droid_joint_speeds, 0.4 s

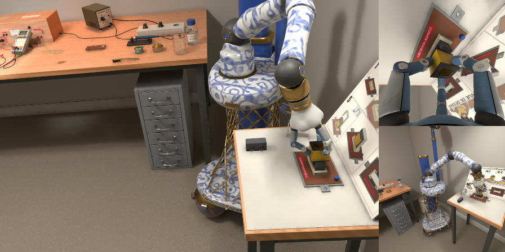R joints 112 -55 125 83 70 70 -119, 485 399 78, -6 35 -93, -42 84 34, 43, tips 0 -27 145, 27 15 146, -27 15 146. Torso joints 504. Base. Camera 1342 491 740, -71 -42 -56, -45 89 -10

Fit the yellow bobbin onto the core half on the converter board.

[0.01, -0.03, 0.03, 0.02, 0.03, -0.04, -0.04, 0.80, 0.000, 0.000, 0.000, 0.000, 0.000, 0.000, 0.000, 0.000, 0.000, 0.000, 0.000, 0.000, 0.000]
